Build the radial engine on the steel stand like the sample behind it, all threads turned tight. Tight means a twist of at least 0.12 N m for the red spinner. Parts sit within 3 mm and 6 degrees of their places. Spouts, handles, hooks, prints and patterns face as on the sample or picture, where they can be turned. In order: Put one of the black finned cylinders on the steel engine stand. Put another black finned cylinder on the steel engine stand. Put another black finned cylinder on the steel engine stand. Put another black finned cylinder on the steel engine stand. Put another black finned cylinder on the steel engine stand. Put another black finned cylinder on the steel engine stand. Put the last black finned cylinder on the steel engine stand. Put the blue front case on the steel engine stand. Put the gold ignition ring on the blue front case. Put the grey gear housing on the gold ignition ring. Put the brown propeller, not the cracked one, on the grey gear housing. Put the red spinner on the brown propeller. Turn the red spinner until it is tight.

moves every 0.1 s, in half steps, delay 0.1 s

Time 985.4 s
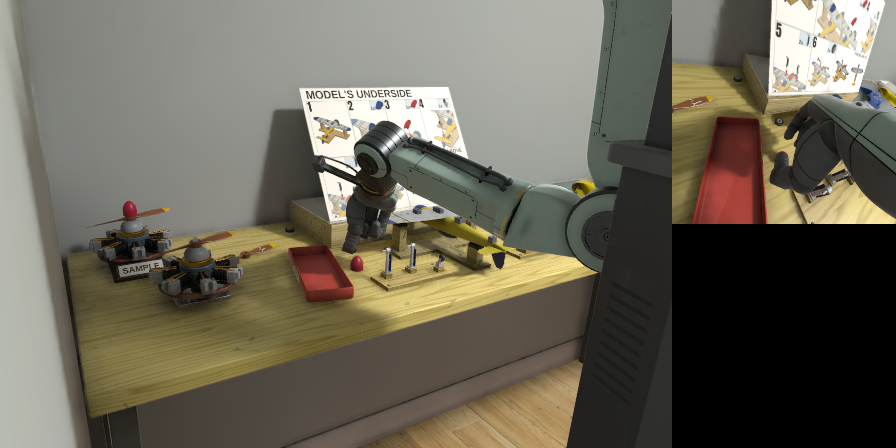C518 R509589482478597508528498596015t522532629i523580631m508553590r487548579e583546394

R504508502
R500502500
hold
hold
hold
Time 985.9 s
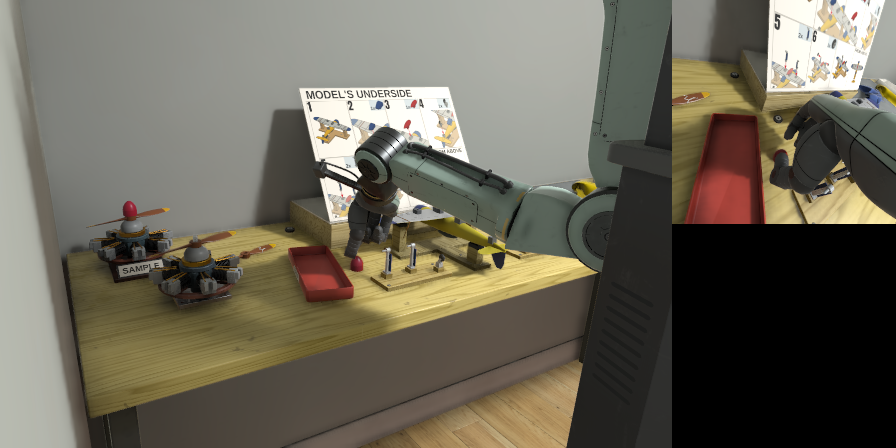C518 R510591482479597508528498596015t522532629i523580631m508553590r487548579e584546393

R500508500
R502516501498500499500
R504524500496500498500
R504528500496498498500
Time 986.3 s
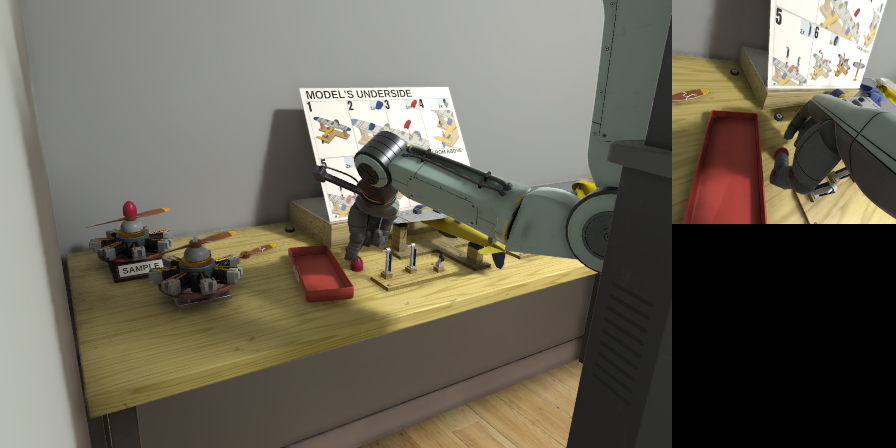C518 R510593482479598507528499596015t522532629i523580631m508553590r487548579e584546393

R503526499
R503520499
R503514499
R503510499
